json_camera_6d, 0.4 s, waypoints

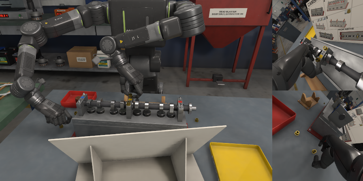R -339 152 874, 3 86 50, 99 4 -13, 23, tips 16 21 106, 17 73 108, 7 43 74, -10 40 66, -22 39 59. L -20 27 796, 2 87 50, -81 -28 52, 9, tips 18 -30 106, 18 -64 108, 6 -43 74, -10 -40 66, -21 -39 59. Base. Camera 582, -2 -86 -50
{"right": {"position": [-0.339, 0.152, 0.874], "rotation": [0.128, -0.501, 0.856, 0.991, 0.038, -0.126], "gripper": 0.023, "thumb": [0.016, 0.021, 0.106], "index": [0.017, 0.073, 0.108], "middle": [0.007, 0.043, 0.074], "ring": [-0.010, 0.040, 0.066], "little": [-0.022, 0.039, 0.059]}, "left": {"position": [-0.020, 0.027, 0.796], "rotation": [-0.589, 0.413, -0.695, -0.808, -0.282, 0.518], "gripper": 0.009, "thumb": [0.018, -0.030, 0.106], "index": [0.018, -0.064, 0.108], "middle": [0.006, -0.043, 0.074], "ring": [-0.010, -0.040, 0.066], "little": [-0.021, -0.039, 0.059]}, "base": [0.000, 0.000, 0.000]}

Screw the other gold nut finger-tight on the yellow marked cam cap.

{"right": {"position": [-0.339, 0.152, 0.874], "rotation": [0.128, -0.501, 0.856, 0.991, 0.039, -0.126], "gripper": 0.023, "thumb": [0.016, 0.021, 0.106], "index": [0.017, 0.073, 0.108], "middle": [0.007, 0.043, 0.074], "ring": [-0.010, 0.040, 0.066], "little": [-0.021, 0.040, 0.059]}, "left": {"position": [-0.021, 0.026, 0.795], "rotation": [-0.128, 0.502, -0.855, -0.992, -0.044, 0.122], "gripper": 0.009, "thumb": [0.017, -0.030, 0.106], "index": [0.018, -0.064, 0.108], "middle": [0.006, -0.043, 0.074], "ring": [-0.010, -0.040, 0.066], "little": [-0.021, -0.039, 0.060]}, "base": [0.000, 0.000, 0.000]}
